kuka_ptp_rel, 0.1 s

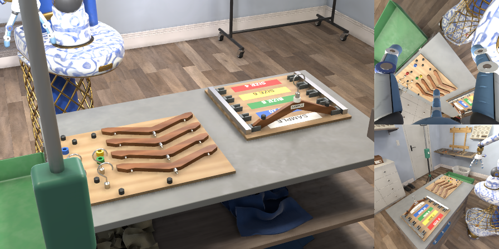R joints 12 -8 -36 126 -6 61 -134, 248 -229 317, 0 0 -100, 0 100 0, 142, tips 0 -82 147, 71 41 147, -71 41 147. Torso joints 518. Base. Camera 1820 -822 921, -68 53 -51, 62 78 -2

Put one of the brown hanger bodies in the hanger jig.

PTP_REL {A1 0.52, A2 0.06, A3 0.46, A4 0.15, A5 0.09, A6 -0.17, A7 -0.10}
SET_torso({t1 -9.1})
